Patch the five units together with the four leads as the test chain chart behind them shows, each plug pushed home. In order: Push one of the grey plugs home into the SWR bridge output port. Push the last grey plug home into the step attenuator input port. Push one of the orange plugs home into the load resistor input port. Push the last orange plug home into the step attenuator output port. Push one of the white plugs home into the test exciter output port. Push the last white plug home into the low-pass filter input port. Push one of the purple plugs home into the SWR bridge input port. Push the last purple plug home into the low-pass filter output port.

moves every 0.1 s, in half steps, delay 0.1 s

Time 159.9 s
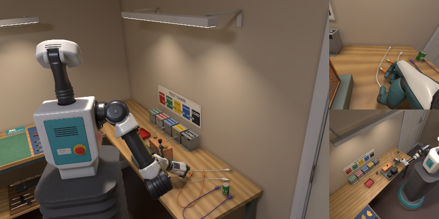C524 R511740558510589545600492494013t517527606i517567608m507543574r490540566l479539560e483676462

R549494503487536512500
R542492501487536512500
R537490500485536512500
R527490499486528510500
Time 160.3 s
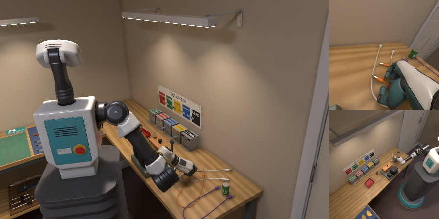C524 R521740558512593535596498471013t517527606i517567608m507543574r490540566l479539560e489676471

hold
R502496499
hold
hold
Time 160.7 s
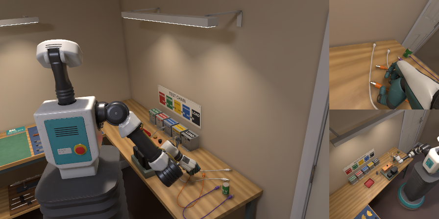C524 R525739558512595528591501459013t517527606i517567608m507543574r490540566l479539560e493675476

R498518507499496498500
R497540513501492498500
R495544512
R496532507
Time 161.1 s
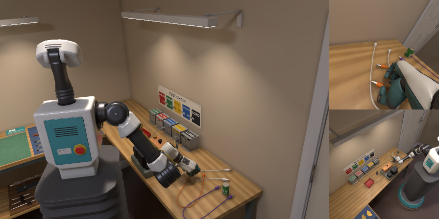C524 R525743558512595528592500461013t517527606i517567608m507543574r490540566l479539560e490677477

R497520503
R498514501
hold
hold
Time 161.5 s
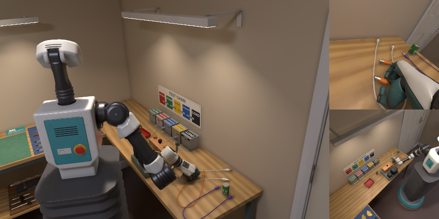C524 R524749559512595529593500462013t517527606i517567608m507543574r490540566l479539560e486680479

Rt500504501i500495500
hold
hold
Rt500503500i501495500
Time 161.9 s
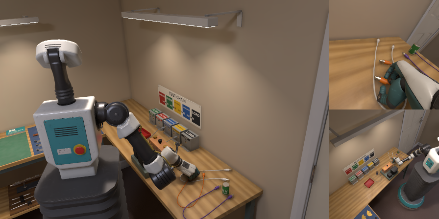C524 R524749559512595529593500462010t517529606i518565608m507543574r490540566l479539560e486680479

Ri501495500
Rt500502500i501495500
Rt500499500i499500500
Rt500508496i501492495m500500499r500500499l500500499
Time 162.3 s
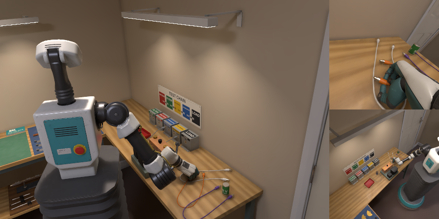C524 R524749559512595529593500462005t518532606i519559608m507543574r490540566l479539560e486680479

Rt502518490i503484489m500500497r500500497l500500497
Rt503524485i505479484l501500497
Rt502519490i504483489m500500497r500500497
Rt502515493i503485492m500500497r500500497l501501497
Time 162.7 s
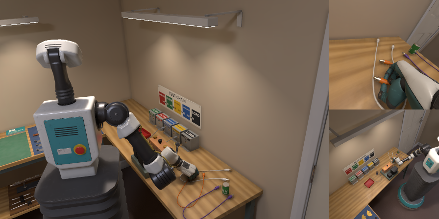C524 R524749559512595529593500462001t518535604i519558606m507543572r490540563l479539557e486680478

R498496501t501510496i502488495m500500497
R498490501t501509497i502489496m500500497r500500497l500500498
R498482501t501510496i502489495m500500497r500500497l500500498
R498468501
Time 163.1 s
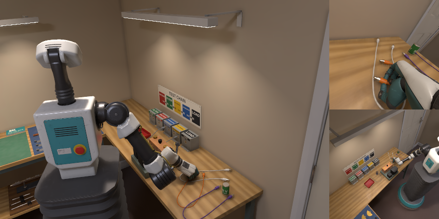C524 R524749559512595529593500462001t518534605i518558607m507543568r491540560l479540554e486680478

R498460501t501510494m500500497r499501498l500501498
R499470502
hold
Rt501510495m500501498r500501499l500501499
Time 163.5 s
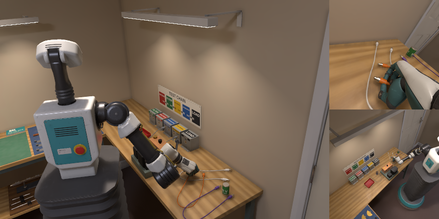C524 R524743559512595529593500462002t518534606i518558608m507543565r490540558l479540552e490677477

hold
hold
Rr500501499l500501499
hold
R498498501
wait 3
R499470504501496496500
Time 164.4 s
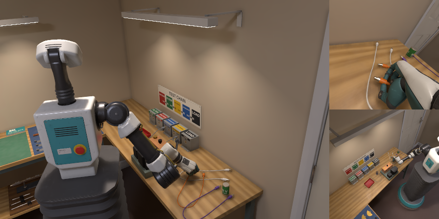C524 R524743559512595529593500462002t518534606i518558608m507544563r490542556l478542551e490677477

R499442513504492493500
R500426539512494492500
R501432564518500497500
R501448589524510504500
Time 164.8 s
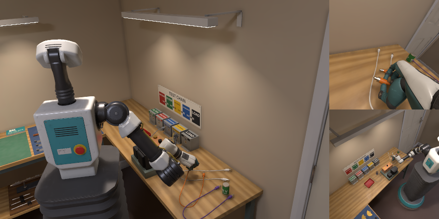C524 R525734562514593533594498465002t518534606i518558608m507544563r490542556l478542551e494674476

R502468599525518510500
R498482600526522514500
R491486598526522518500
R480488593525522522500t502512494i503487493m500501500r500501500
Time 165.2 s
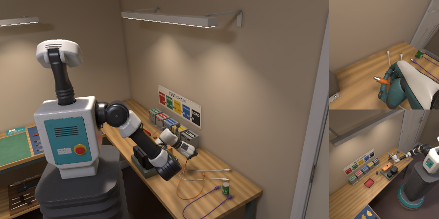C524 R525727583513587548588512455002t518534606i518558608m507544563r490542556l478542551e492677489

R472488588523522523500t501510495i502489494
R465490586519522526500
R462490587518522526500
R460490590516522527500
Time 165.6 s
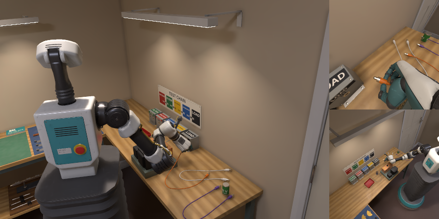C524 R520725599508581558579531447002t518534606i518558608m507545563r490543556l478542551e485681506

R461492592512522528500
R466500588508524529500
R470510581503524528500t502512494i503487493
R483532559499522525500t502514492i503485491
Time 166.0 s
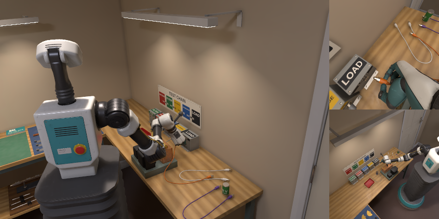C524 R512725620502577564559551437002t518534606i518558608m507545563r490543556l478542551e476680525

R495550535496520522500t502517490i504483489
R506556513496516516500t502519488i504481487
R507544504498510509500t503521487i505480485
R504524499t504523485i505478483
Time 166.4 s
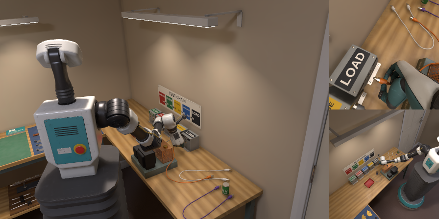C524 R511735627499578562543556430002t517534605i519557607m507545563r490543556l478542551e470673540

R499506498501502502500i505478484
R499498496t503521487i504480487m500500499r499501499
Rt502517491i503483490m500500498r499501498l500501499
Rt502513494i503487493
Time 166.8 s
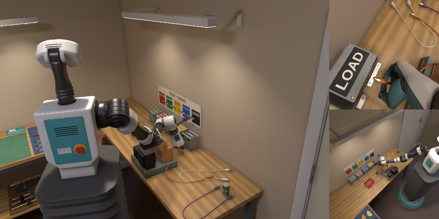C524 R512737627499578562542557429001t517535605i519557607m507545562r490543556l478542550e470672542

Rt502511494i502488494
Rm500500501r500500501l500499501
R499494496
hold
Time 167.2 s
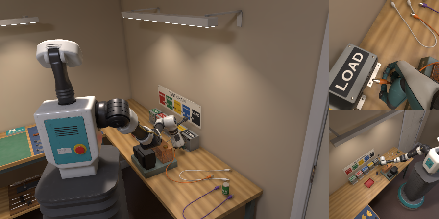C524 R512737627499578562542557429002t516534606i523557608m507545561r490543555l477542550e470672542

hold
R499496496
hold
hold
R507502494496508507500
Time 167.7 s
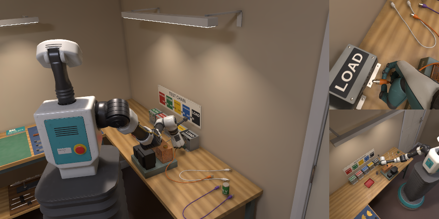C524 R512737627499578562542557429001t516535606i523557608m507545562r490543556l477542551e470672542

R514508492493514512500
R515506494494512510500
R508502498497504505500
R504496501
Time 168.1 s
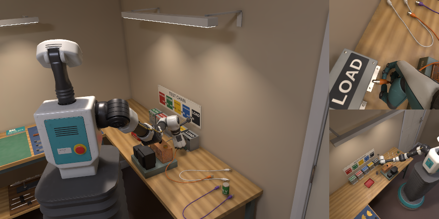C524 R514739626498580560534557425001t516535606i523557608m507545562r490543556l477542551e471668546

R504494501
R504494501
hold
R502494501
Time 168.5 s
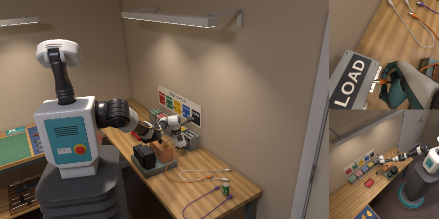C524 R516739626498580559533557425001t515535606i523557608m507545562r490543556l477542551e471666548

R501492504
Rt504513494i498487493l501500500
R500494500t504515492i498484491m500500501
Rt505518490i500482489
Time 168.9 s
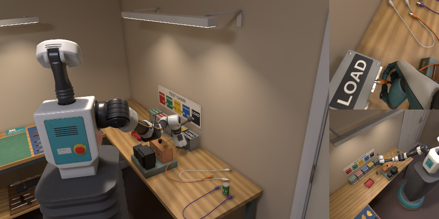C524 R516739627498580559533557425001t514535606i520557608m507545562r490543556l478542551e471665549

Rt506520488i504480486
Rt507522486i504478484
Rt508525484i505476482
R500494500t507524484
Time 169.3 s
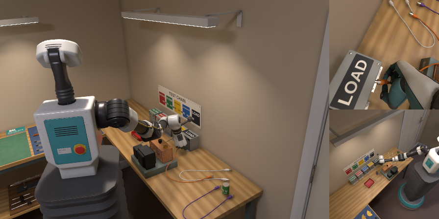C524 R516739627498580559533557425001t513535605i519557608m507545563r490543556l478542551e471665549

R502490506499502502500
R503486510499504502500
R507486511499504502500
R509488510501504502500
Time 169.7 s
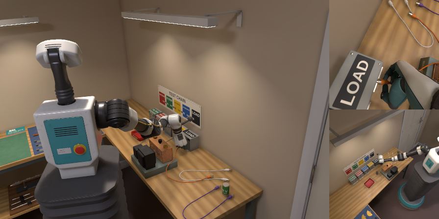C524 R517738628498581558531556423000t513536605i519557608m507545563r490543556l478542551e470662552

R513486511
R511486509e497438542
R506484509e500460529
R505484509e501482510
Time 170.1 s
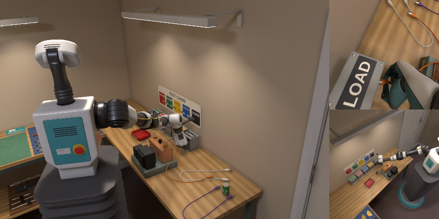C524 R517738629498581558529556423000t511536604i518557608m507545563r490543556l478542551e469653559

hold
hold
R504492505503496497500e506534476
R499496498503492495500t507518490i504481488
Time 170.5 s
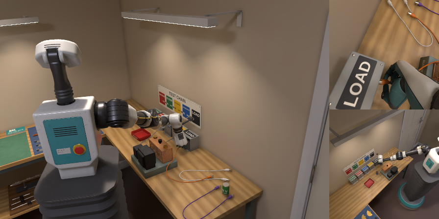C524 R517738629498581558529556422000t511537604i518557608m507545563r490543556l478542551e469651560

R499496496t502506497i501492497
Rt500499500i500501500
Rt500497500i500502500
Rt500495500i500504500
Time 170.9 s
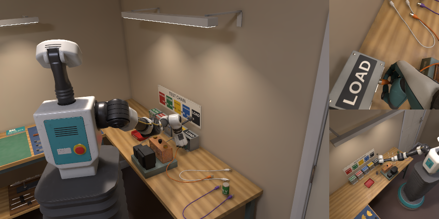C524 R517738629498581559533556424001t511536605i518559608m507545563r490543556l478542551e470660553

Rt503492502i499507499m500499505r500498503l501498503
Rt506492502m500498507r500499503l500499503
Rt505498501i499503500m500498507r500498506l501498506
R495494495502498499500m500500506r500499503l500499503
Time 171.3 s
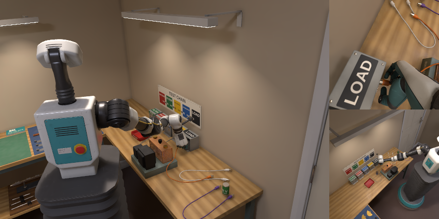C524 R518739629498581559533556424013t515526607i517566608m507544568r490542559l478541553e470660554

R488494493503496495500i500499500l501498503
R481490491504492493500t501501500m499500503r500500502l501499503
R477490490506490490500
R477488490506492492500m500500501r500500502
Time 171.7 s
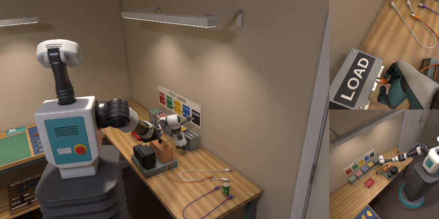C524 R516738628498580560536556426011t517528607i517566608m506544573r490541562l479539557e470665549

R483492492505494495500r500500502l500500501
Rr500500502
R498496499
Rr500499501
